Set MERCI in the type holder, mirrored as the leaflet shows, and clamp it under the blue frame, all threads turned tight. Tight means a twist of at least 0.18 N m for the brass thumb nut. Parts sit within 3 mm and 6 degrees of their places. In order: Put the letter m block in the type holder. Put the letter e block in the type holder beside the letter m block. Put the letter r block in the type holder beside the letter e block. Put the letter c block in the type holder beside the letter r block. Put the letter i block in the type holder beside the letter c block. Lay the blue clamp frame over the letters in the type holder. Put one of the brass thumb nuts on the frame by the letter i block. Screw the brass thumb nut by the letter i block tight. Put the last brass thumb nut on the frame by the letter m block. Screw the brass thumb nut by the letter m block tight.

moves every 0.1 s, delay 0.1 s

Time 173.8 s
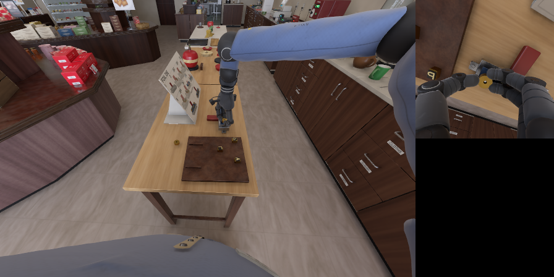C548 R523625394501600500469500595015t500478658i515513659m485519660e612516339

hold
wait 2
R499498500500500500500
R499498500500505500500e498493499
R499499500500510500500e494485498
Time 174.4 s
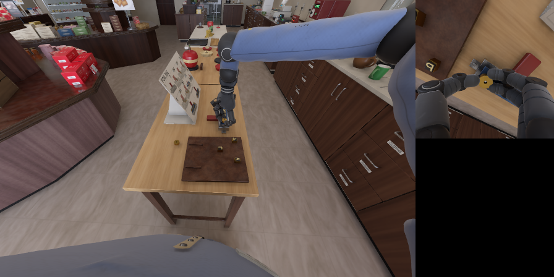C548 R523625394501600500454500589015t500479658i515514659m485519660e613517339

R499499500500512500500e494482497
R500498500500512500500e493483497
R500498500500508500500
Rt500510496i500497499m500488496
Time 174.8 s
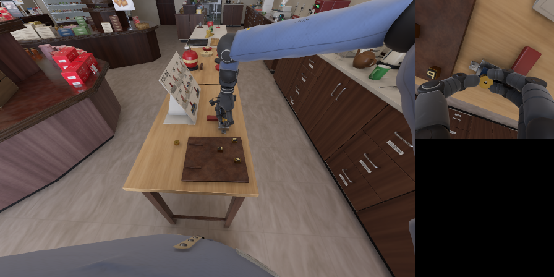C548 R523625394501600500469500595015t500479657i515513658m485520660e610509338

Rm500487495
hold
R499499499500500500500
hold
